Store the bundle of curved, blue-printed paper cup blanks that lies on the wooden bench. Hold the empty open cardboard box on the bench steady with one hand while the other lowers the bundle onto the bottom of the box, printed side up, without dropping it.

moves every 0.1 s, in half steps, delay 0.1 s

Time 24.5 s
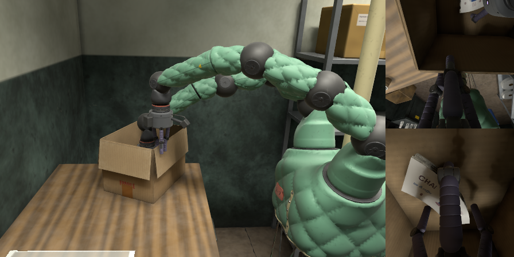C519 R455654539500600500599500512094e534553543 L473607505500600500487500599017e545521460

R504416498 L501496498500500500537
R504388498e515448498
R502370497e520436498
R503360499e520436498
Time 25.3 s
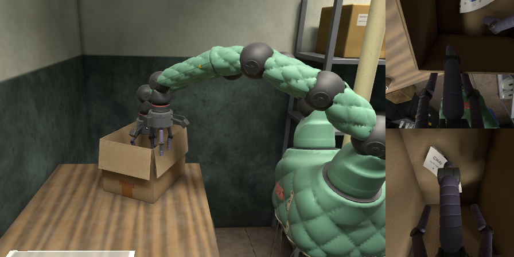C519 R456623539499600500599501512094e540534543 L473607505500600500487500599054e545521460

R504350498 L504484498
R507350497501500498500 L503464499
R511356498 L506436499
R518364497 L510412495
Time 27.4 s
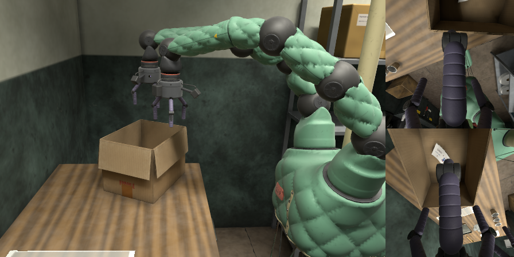C519 R459575539500600500599500512102e548514542 L481580501500600500487500599101e555505454

done
